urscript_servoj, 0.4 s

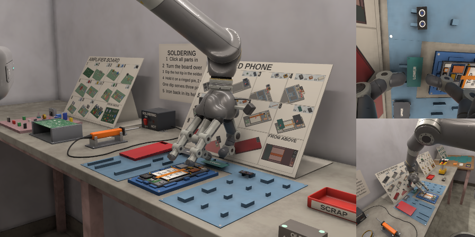R joints -48 69 -47 85 37 66 122, 626 177 25, -8 -3 -100, -91 -40 9, 35, tips 0 -30 158, 30 124 157, 0 28 160, -30 125 157. Torso joints 830. Base. Camera 204 -671 308, 35 92 -19, 94 -35 0
servoj([-0.8352, 1.2105, -0.8141, 1.4884, 0.6507, 1.1512, 2.1371])
rq_move(196)
set_thumb([0.000, -0.030, 0.158])
set_index([0.030, 0.124, 0.157])
set_middle([0.000, 0.028, 0.160])
set_ring([-0.030, 0.125, 0.157])
set_torso([0.830])
set_base([0.000, 0.000, 0.0000])

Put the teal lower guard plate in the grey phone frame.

servoj([-0.8316, 1.2211, -0.8090, 1.4813, 0.6602, 1.1432, 2.1385])
rq_move(202)
set_thumb([0.000, -0.028, 0.157])
set_index([0.030, 0.121, 0.160])
set_middle([0.000, 0.026, 0.159])
set_ring([-0.030, 0.122, 0.160])
